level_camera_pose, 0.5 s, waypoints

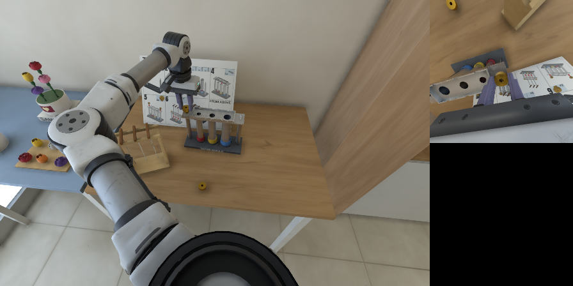R -108 484 585, 1 100 -1, -97 1 24, 27. Base. Head 6 50. Camera 1458, 0 77 64, 100 0 0
R473621396501600499403501524027 B500500500 E500500

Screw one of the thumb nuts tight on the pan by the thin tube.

R473621396501600499401501513038
